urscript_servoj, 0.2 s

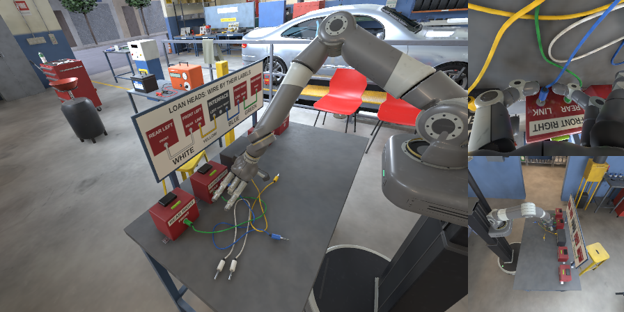R joints 26 59 44 111 -109 27 -5, 651 137 38, 38 18 -91, -3 98 18, 22, tips 0 -24 157, 30 125 157, 0 21 160, -30 124 157. Torso joints 866. Base. Camera 286 685 679, 44 -69 -58, -87 -49 -8
servoj([0.4525, 1.0227, 0.7637, 1.9390, -1.9054, 0.4783, -0.0852])
rq_move(219)
set_thumb([0.000, -0.024, 0.157])
set_index([0.030, 0.125, 0.157])
set_middle([0.000, 0.021, 0.160])
set_ring([-0.030, 0.124, 0.157])
set_torso([0.866])
set_base([0.000, 0.000, 0.0000])

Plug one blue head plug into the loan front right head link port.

rq_move(235)
set_thumb([0.000, -0.019, 0.157])
set_index([0.030, 0.124, 0.157])
set_middle([0.000, 0.016, 0.160])
set_ring([-0.030, 0.124, 0.158])
